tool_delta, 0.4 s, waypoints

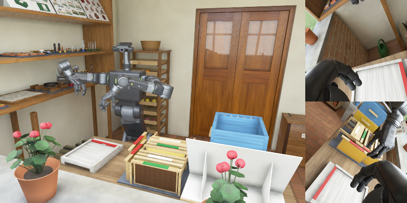R -510 378 1507, 0 100 0, 92 0 -39, 34, tips 15 22 124, 24 71 125, 6 71 125, -10 40 66, -22 39 60. L -287 448 1374, 1 100 1, 100 -1 2, 35, tips 15 -22 124, 24 -72 125, 6 -72 126, -10 -40 66, -21 -39 59. Base. Camera 785, 0 27 96, 100 -1 0

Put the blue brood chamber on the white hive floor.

R491556498500500491501t500500500i500500500m500500500r500500500l500500500 L467534428501499539501t500500500i500499500m500500500r500500500l500500499 B500501500
